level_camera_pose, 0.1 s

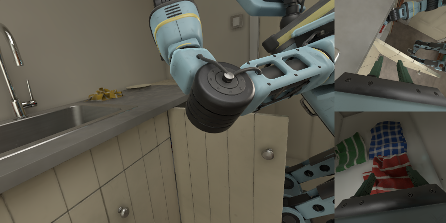R 56 477 1043, -57 73 38, 55 0 84, 86. L 54 45 612, 16 88 44, 94 1 -35, 38. Base. Camera 1064, -3 26 96, 99 12 0
R514619511443573538555500584086 L513511403516588544594501465038 B500500500

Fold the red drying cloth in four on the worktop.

R516616508443574536553500585086
